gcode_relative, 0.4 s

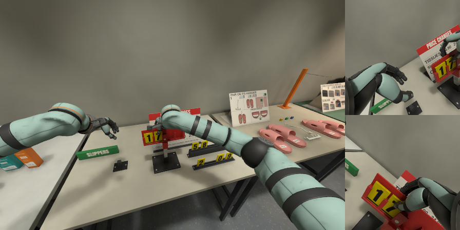R 574 75 248, 10 20 -98, 96 25 15, 13, tips 13 30 106, 21 55 105, 8 56 106. L 492 249 302, 15 -31 -94, -97 -25 -7, 26, tips 13 -20 105, 20 -59 105, 5 -58 105. Base. Camera 112 2 627, 86 0 -52, 0 -100 0

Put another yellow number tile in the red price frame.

T1 G91 G1 X0.0 Y0.0 Z0.0 A0.0 B0.0 C0.0 S24.2
T1 M100 (thumb) -0.7 -10.9 -0.5
T1 M100 (index) -1.0 2.1 0.0
T1 M100 (middle) -2.3 1.5 0.0
T2 G91 G1 X0.0 Y0.0 Z0.0 A0.0 B0.0 C0.0 S25.8
